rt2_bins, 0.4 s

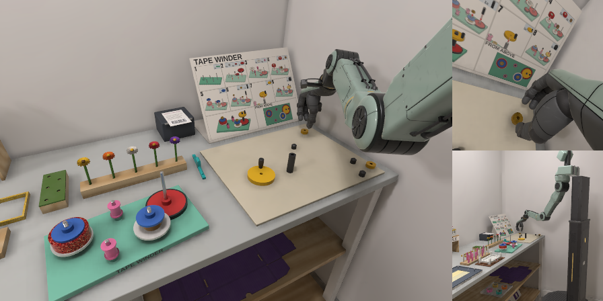R 765 -195 66, 0 0 -100, 99 -13 0, 41, tips 19 26 149, 31 86 150, 8 86 149, -13 49 80. Base. Camera -12 271 483, 82 -18 -54, -21 -98 0

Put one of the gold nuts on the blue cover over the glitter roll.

0 128 128 102 128 128 128 188 128 131 128 128 124 128 128 124 128 128 128 128 128 128 128
